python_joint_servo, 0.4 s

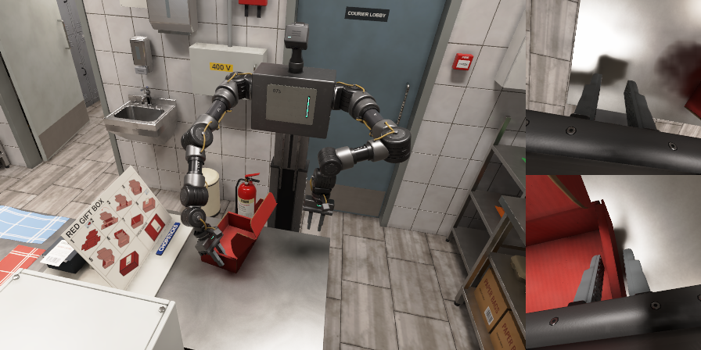R joints 78 13 -132 42 -15 39 -110, 686 -145 928, 9 54 -84, 99 -17 0, 26. L joints 88 28 -105 106 -70 -17 -12, 526 180 1032, 21 -3 -98, 2 -100 4, 30. Torso joints 908. Base. Camera 1516 159 1930, -81 -16 -57, -21 98 4
right.servo_j([1.359, 0.219, -2.310, 0.728, -0.259, 0.681, -1.924])
right.gripper.move(0.026)
left.servo_j([1.543, 0.483, -1.835, 1.855, -1.230, -0.297, -0.203])
left.gripper.move(0.030)
torso.move(0.908)
base.move(0.000, 0.000, 0.000)

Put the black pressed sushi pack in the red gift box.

right.servo_j([1.532, 0.362, -2.216, 1.028, -0.424, 0.573, -1.968])
right.gripper.move(0.030)
left.servo_j([1.542, 0.483, -1.836, 1.855, -1.229, -0.298, -0.205])
